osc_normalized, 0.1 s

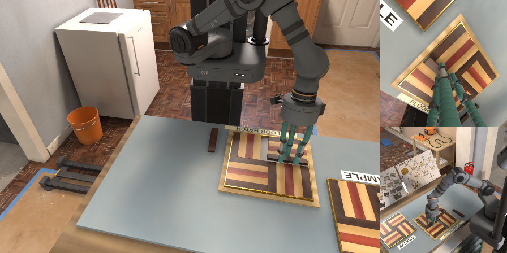R 433 282 50, 16 -2 -99, 99 -4 16, 35. Base. Camera 1062 117 667, -75 -17 -64, -19 98 -4

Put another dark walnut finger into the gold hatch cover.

[-0.005, 0.003, -0.009, 0.000, 0.000, 0.000, 0.60, 0.000, 0.000, 0.000]
